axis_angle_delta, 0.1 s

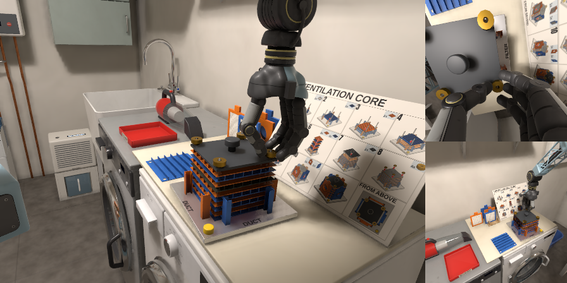R 607 -250 176, 0 0 -100, 80 -60 0, 20, tips 0 -19 175, 30 13 176, 0 24 179, -30 13 176. Base. Camera 92 -519 402, 71 60 -36, 65 -76 3

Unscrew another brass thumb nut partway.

position: 0.0 -0.1 0.0; rotation: 0.00 0.00 1.00 22.9; gripper: 0.6; thumb: 0.0 0.9 -0.3; index: 0.0 0.1 0.0; middle: 0.0 -1.2 -0.4; ring: 0.0 0.0 0.0
base: 0.0 0.0 0.0
